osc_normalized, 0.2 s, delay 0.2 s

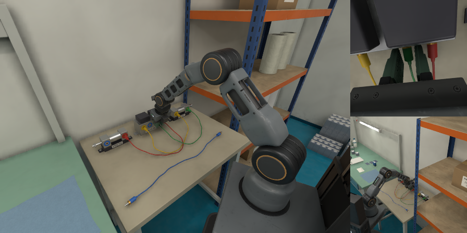R 594 -197 855, 33 -15 -93, -41 -91 0, 22. Base. Camera 162 456 1383, 38 -76 -53, -89 -45 -1

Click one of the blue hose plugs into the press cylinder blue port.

[-0.024, 0.020, 0.068, 0.000, 0.000, 0.069, 0.40, 0.000, 0.000, 0.000]
